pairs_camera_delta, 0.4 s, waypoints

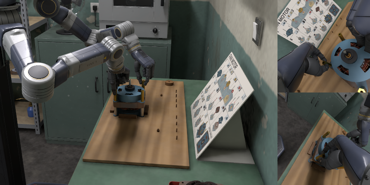R -95 -8 1337, -1 92 39, 14 -39 91, 1, tips 15 34 123, 16 57 125, 6 44 73, -10 40 64, -21 39 58. L 20 -46 1434, -1 92 40, -83 -23 51, 0, tips 16 -36 124, 17 -58 125, 6 -44 72, -10 -41 63, -21 -39 57. Base. Camera 643, 2 -92 -39

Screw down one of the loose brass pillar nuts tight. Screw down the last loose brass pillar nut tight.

R: position x=-1 y=+0 z=-1 rotation rx=-0.6 ry=+26.5 rz=+11.4 grip=-1 thumb thumb_x=+2 thumb_y=+15 thumb_z=-4 index index_x=+3 index_y=-15 index_z=-7 middle middle_x=+0 middle_y=+0 middle_z=-4 ring ring_x=+0 ring_y=+0 ring_z=-4 little little_x=+1 little_y=+1 little_z=-4 | L: position x=+0 y=+0 z=+0 rotation rx=-0.8 ry=+26.5 rz=+11.4 thumb thumb_x=+1 thumb_y=-15 thumb_z=-6 index index_x=+2 index_y=+16 index_z=-7 middle middle_x=+0 middle_y=+0 middle_z=-5 ring ring_x=+0 ring_y=+0 ring_z=-5 little little_x=+0 little_y=+0 little_z=-3 | base forward=+0 left=+0 turn_left=+0.0
